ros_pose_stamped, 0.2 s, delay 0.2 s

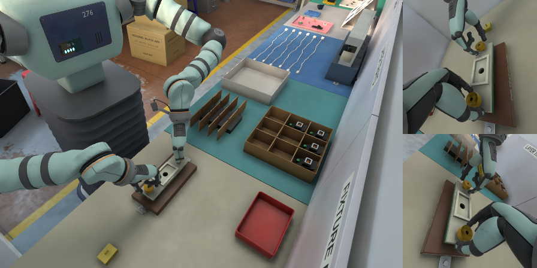R 476 -113 68, 0 -1 -100, 35 94 -1, 21, tips 13 16 104, 12 62 105, 5 36 62. L 456 25 67, 0 1 -100, -74 67 1, 21, tips 12 -16 105, 13 -63 106, 5 -36 62. Base. Camera 817 -309 657, -45 55 -71, 75 66 3
right_pose: {position: {x: 0.4762, y: -0.1127, z: 0.0683}, orientation: {x: 0.176, y: 0.984, z: -0.006, w: 0.001}}
right_gripper: {position: 0.0206}
right_thumb: {thumb_x: 0.0130, thumb_y: 0.0161, thumb_z: 0.1043}
right_index: {index_x: 0.0125, index_y: 0.0624, index_z: 0.1051}
right_middle: {middle_x: 0.0049, middle_y: 0.0361, middle_z: 0.0621}
left_pose: {position: {x: 0.4559, y: 0.0248, z: 0.0670}, orientation: {x: -0.406, y: 0.914, z: 0.006, w: 0.000}}
left_gripper: {position: 0.0207}
left_thumb: {thumb_x: 0.0124, thumb_y: -0.0163, thumb_z: 0.1047}
left_index: {index_x: 0.0126, index_y: -0.0631, index_z: 0.1057}
left_middle: {middle_x: 0.0050, middle_y: -0.0361, middle_z: 0.0617}
base: {forward: 0.0000, left: 0.0000, turn_left: 0.000}

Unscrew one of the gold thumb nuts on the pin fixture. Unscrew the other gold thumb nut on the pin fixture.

right_pose: {position: {x: 0.4761, y: -0.1124, z: 0.0683}, orientation: {x: 0.563, y: 0.826, z: -0.005, w: -0.002}}
right_gripper: {position: 0.0141}
right_thumb: {thumb_x: 0.0130, thumb_y: 0.0211, thumb_z: 0.1044}
right_index: {index_x: 0.0125, index_y: 0.0582, index_z: 0.1051}
right_middle: {middle_x: 0.0051, middle_y: 0.0370, middle_z: 0.0627}
left_pose: {position: {x: 0.4579, y: 0.0263, z: 0.0676}, orientation: {x: 0.006, y: 1.000, z: 0.004, w: 0.001}}
left_gripper: {position: 0.0114}
left_thumb: {thumb_x: 0.0126, thumb_y: -0.0223, thumb_z: 0.1046}
left_index: {index_x: 0.0126, index_y: -0.0561, index_z: 0.1057}
left_middle: {middle_x: 0.0050, middle_y: -0.0362, middle_z: 0.0619}
base: {forward: -0.0001, left: 0.0000, turn_left: 0.000}
